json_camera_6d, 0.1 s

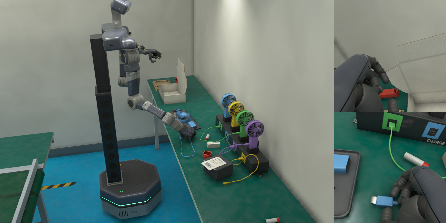R 137 170 2092, 7 65 76, 100 0 -9, 11, tips 19 28 106, 18 64 108, 6 44 74, -10 40 66, -21 39 60. L -79 -421 2633, 49 81 31, -76 58 -30, 17, tips 17 -25 106, 17 -70 108, 6 -44 74, -10 -41 66, -21 -39 60. Base. Camera 1051, -4 -90 -43
{"right": {"position": [0.137, 0.170, 2.092], "rotation": [0.057, -0.764, 0.643, 0.996, -0.003, -0.092], "gripper": 0.011, "thumb": [0.019, 0.028, 0.106], "index": [0.018, 0.064, 0.108], "middle": [0.006, 0.044, 0.074], "ring": [-0.010, 0.040, 0.066], "little": [-0.021, 0.039, 0.060]}, "left": {"position": [-0.079, -0.421, 2.633], "rotation": [0.423, 0.088, -0.902, -0.761, 0.576, -0.300], "gripper": 0.017, "thumb": [0.017, -0.025, 0.106], "index": [0.017, -0.070, 0.108], "middle": [0.006, -0.044, 0.074], "ring": [-0.010, -0.041, 0.066], "little": [-0.021, -0.039, 0.060]}, "base": [0.000, 0.000, 0.000]}

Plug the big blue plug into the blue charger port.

{"right": {"position": [0.137, 0.173, 2.095], "rotation": [0.057, -0.765, 0.642, 0.996, 0.000, -0.089], "gripper": 0.006, "thumb": [0.017, 0.031, 0.107], "index": [0.018, 0.060, 0.108], "middle": [0.006, 0.044, 0.074], "ring": [-0.010, 0.040, 0.066], "little": [-0.022, 0.040, 0.059]}, "left": {"position": [-0.078, -0.421, 2.633], "rotation": [0.423, 0.089, -0.902, -0.761, 0.575, -0.300], "gripper": 0.017, "thumb": [0.017, -0.025, 0.106], "index": [0.017, -0.070, 0.108], "middle": [0.006, -0.044, 0.074], "ring": [-0.010, -0.040, 0.066], "little": [-0.021, -0.039, 0.060]}, "base": [0.000, 0.000, 0.000]}
